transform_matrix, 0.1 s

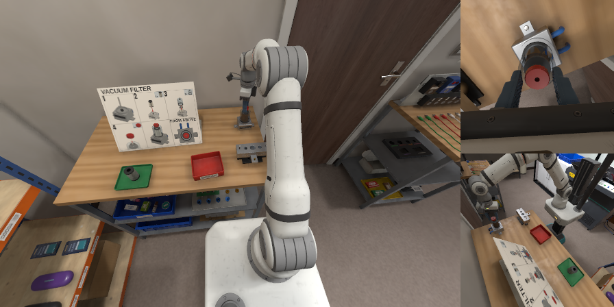R 700 0 131, -1 -1 -100, 94 -34 -1, 40. Camera -2 144 657, 61 -5 -79, -9 -100 0
matrix: 0.341 0.940 -0.011 0.700 0.940 -0.341 -0.007 0.000 -0.011 -0.008 -1.000 0.131; gripper: 0.040

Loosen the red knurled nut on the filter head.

matrix: 0.444 0.896 -0.003 0.700 0.896 -0.444 -0.005 0.000 -0.005 0.000 -1.000 0.131; gripper: 0.021
